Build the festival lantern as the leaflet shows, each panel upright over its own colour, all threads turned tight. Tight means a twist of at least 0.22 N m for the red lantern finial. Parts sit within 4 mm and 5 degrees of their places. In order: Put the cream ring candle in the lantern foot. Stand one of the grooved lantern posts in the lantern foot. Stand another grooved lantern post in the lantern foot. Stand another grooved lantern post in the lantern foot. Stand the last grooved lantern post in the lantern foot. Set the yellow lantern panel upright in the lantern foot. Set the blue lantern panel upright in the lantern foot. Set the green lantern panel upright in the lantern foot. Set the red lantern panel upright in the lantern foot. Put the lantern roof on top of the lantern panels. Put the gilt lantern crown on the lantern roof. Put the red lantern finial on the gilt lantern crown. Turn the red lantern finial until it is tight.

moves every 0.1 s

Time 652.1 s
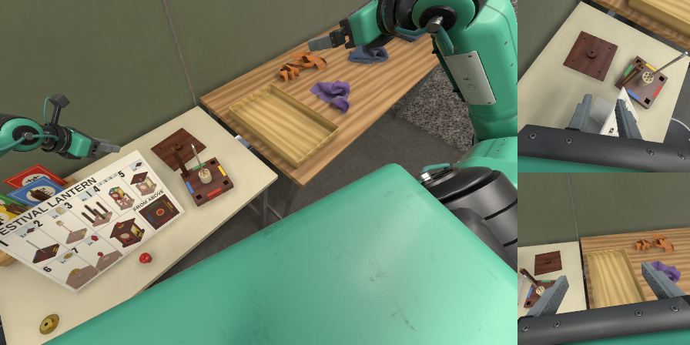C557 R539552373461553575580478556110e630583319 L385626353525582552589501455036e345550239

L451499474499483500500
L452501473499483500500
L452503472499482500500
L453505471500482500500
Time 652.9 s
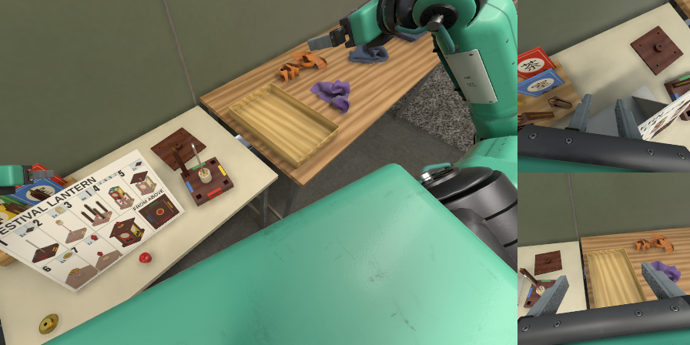C557 R539551373461553575580478556110e631581319 L342628330496582556600500508036e341548211

L454507470500482500500
L454509469500482500500
L455509470500482500500e500504484
L454510471500482500500e501501489
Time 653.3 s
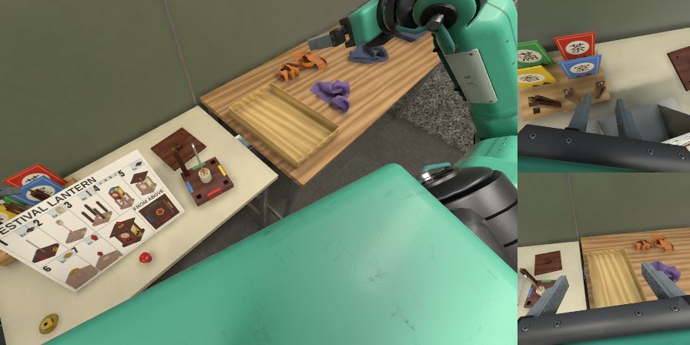C557 R539552373461553575580478556110e630583319 L322633317481582553594500535036e341552201

L455513471500482500500
L456517473500482501500
L457519476500483501500
L464521481501485501500
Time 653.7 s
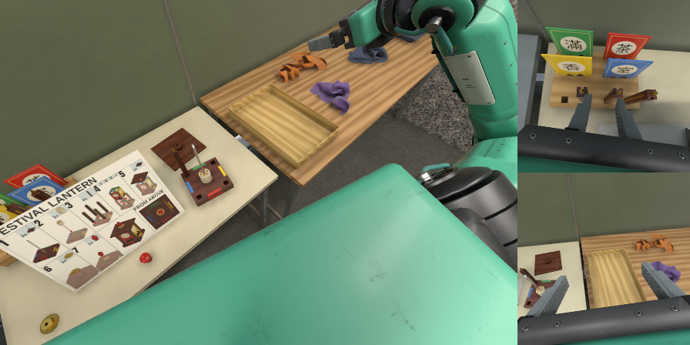C557 R539552373461553575580478556110e630582319 L302641306467582546581500558036e341554198

L475518488501489501500
L488510494500494501500
L497502498
hold
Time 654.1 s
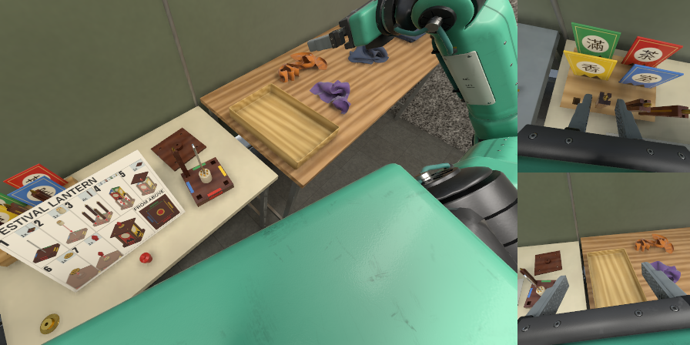C557 R539552373462553575580478556110e631582319 L295646302462582543575500566036e341556200

hold
hold
hold
hold
L502499500
